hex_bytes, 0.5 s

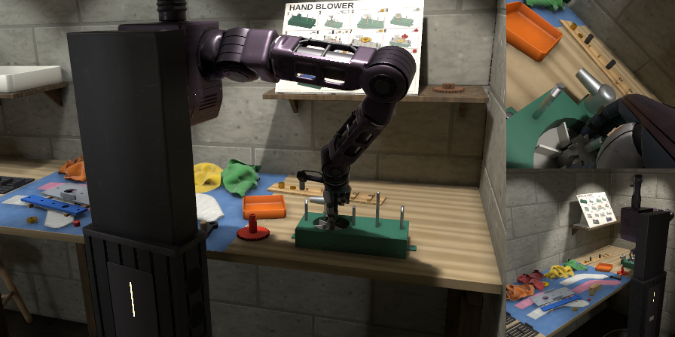R 181 508 1231, -1 100 0, 22 0 97, 26, tips 12 19 105, 20 59 105, 5 56 105, -9 36 47, -18 35 43. Base. Camera 579, -1 29 96, 100 4 0

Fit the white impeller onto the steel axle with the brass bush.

80080080080080080072A80A7608047FE8838048008AF8047FC7F48297FC7F381A800800800
